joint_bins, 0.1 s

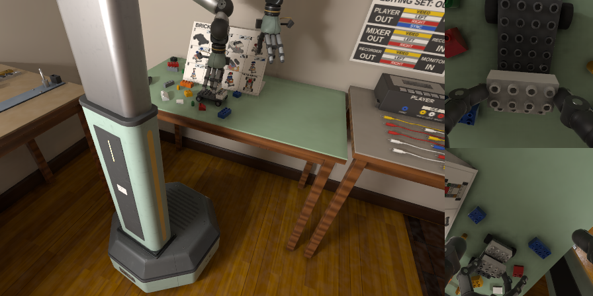R joints 100 38 -125 112 -60 -4 -68, 461 -207 981, 1 0 -100, -66 -75 0, 100, tips 0 -59 145, 23 103 129, 0 58 147, -23 103 129. L joints 61 6 -103 83 -71 -26 -4, 381 -30 825, -3 0 -100, 98 17 -3, 57, tips 0 41 145, 23 -89 140, 0 -34 146, -23 -82 144. Torso joints 888. Base. Camera -510 -574 1299, 68 37 -63, 52 -85 7

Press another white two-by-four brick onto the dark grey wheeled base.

128 128 128 128 128 128 128 202 128 128 128 128 128 128 128 128 128 128 128 128 128 129 128 129 129 127 127 85 128 128 128 128 128 128 128 128 128 128 128 128 128 128 128 128
